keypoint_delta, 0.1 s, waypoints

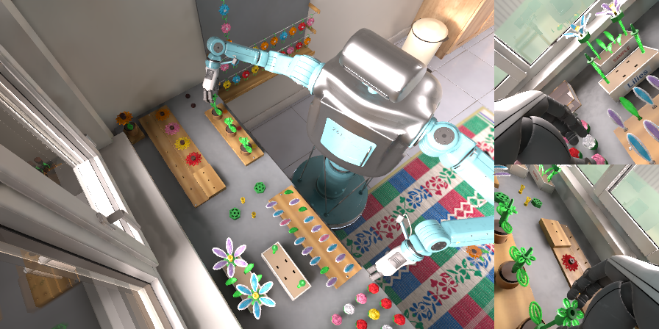R -189 1080 924, 0 100 0, -43 0 -90, 35, tips 15 21 124, 24 71 125, 7 71 125. L 386 1045 167, 0 100 0, 79 0 61, 28, tips 15 -25 124, 24 -68 126, 6 -68 125. Base. Camera 1248, -3 88 47, 100 3 0

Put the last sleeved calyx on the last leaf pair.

R502520501494501488506501513t500506499i500498500m500497499 L500500500503500503496500497t500501500i500500500m500499500 B500500500
